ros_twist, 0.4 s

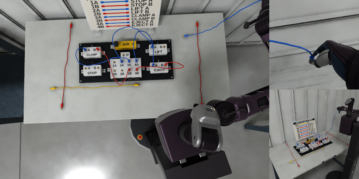R 468 -563 1306, 24 -71 -66, 90 -9 42, 2, tips 13 30 104, 13 50 105, 6 38 53, -8 36 47, -18 35 42. Base. Camera 176 144 2113, 10 -3 -99, -30 -95 -1

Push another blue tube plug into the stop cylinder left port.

twist: {linear: {x: -0.046, y: -0.043, z: 0.186}, angular: {x: -0.05, y: -0.21, z: 0.05}}
gripper: {position: 0.000}
thumb: {thumb_x: 0.000, thumb_y: 0.000, thumb_z: 0.000}
index: {index_x: 0.000, index_y: 0.000, index_z: 0.000}
middle: {middle_x: 0.000, middle_y: 0.000, middle_z: 0.000}
ring: {ring_x: 0.000, ring_y: 0.000, ring_z: 0.000}
little: {little_x: 0.000, little_y: 0.000, little_z: 0.000}
cmd_vel: {linear: {x: 0.000, y: 0.000}, angular: {z: 0.000}}
